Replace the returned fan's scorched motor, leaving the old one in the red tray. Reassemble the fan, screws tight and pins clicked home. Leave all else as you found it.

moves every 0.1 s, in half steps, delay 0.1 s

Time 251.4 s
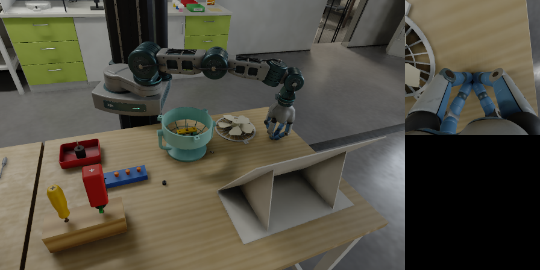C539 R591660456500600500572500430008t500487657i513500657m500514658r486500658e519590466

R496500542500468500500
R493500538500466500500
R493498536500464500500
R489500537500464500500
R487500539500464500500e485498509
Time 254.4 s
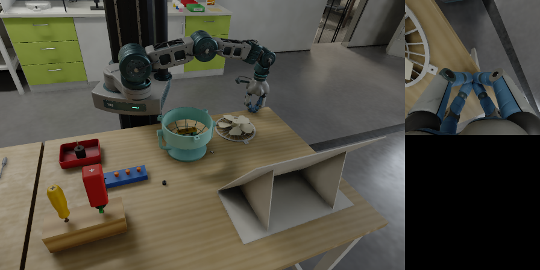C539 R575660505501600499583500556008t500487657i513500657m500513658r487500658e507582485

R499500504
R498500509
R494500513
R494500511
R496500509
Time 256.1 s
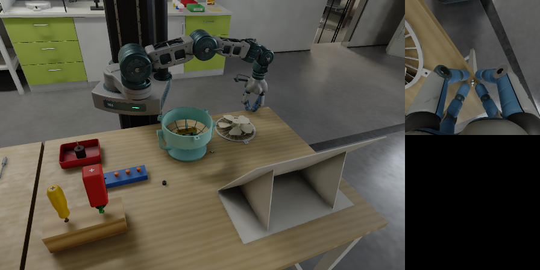C539 R574660509501600499583500556024t500479657i521500657m500521658r479500658e506581487

hold
Rt500505500m500495500r506500500
Rt500504500i495500500m500495500r504500500
Rt500508496i488500494m500487494r513500494
Rt500516491i477500487m500477486r524500486
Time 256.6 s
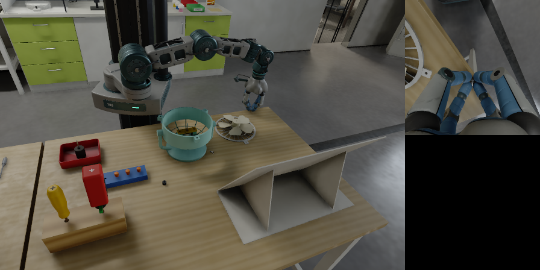C539 R574660509501600499583500556010t500486657i515500657m500515658r486500658e506581487

R498500500500496500500t500500501i501500501m500501501r499500501
R498500502502492502500t500494503i506500503m500504502r497500502
R498500502502488502500t500498501i501500500m500498499r503500499
R500500502500488500500t500503498i495500498m500494497r506500497
R498500502500492500500t500500501i501500502m500501501r498500501
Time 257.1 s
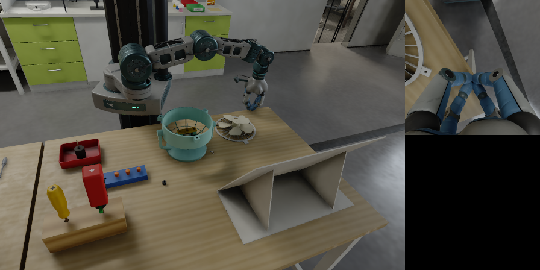C539 R574660509500600500579500561005t500487656i512500656m500511656r489500657e507581486

R498500502500496500500t500499501r497500501
hold
Ri501500500
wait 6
Rt500497500i502500500m500503500r497500500
Rt500492500i508500500m500508500r492500500
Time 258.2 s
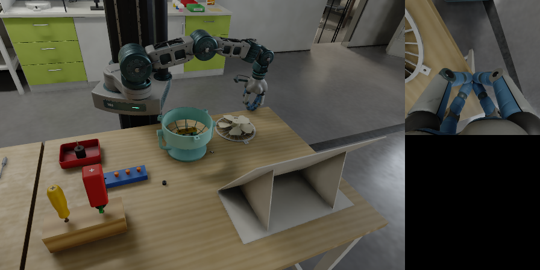C539 R574660510500600500578500563007t500487657i513500657m500513657r487500658e507581487

Rm500508500
hold
hold
hold
R498490500
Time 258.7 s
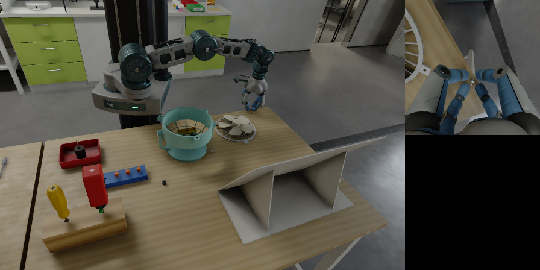C539 R574660510500600500578500563023t500479657i521500657m500521657r479500658e507581487

R498482500
R500476500
R500472498
R500454500
R500438500
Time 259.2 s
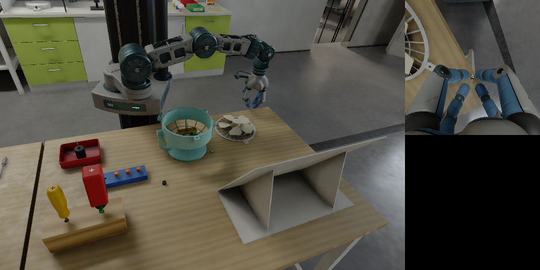C539 R574654509500600500578500563024t500479657i521500657m500521657r479500658e506579486

R500440500
R500454500
R500474500
hold
hold
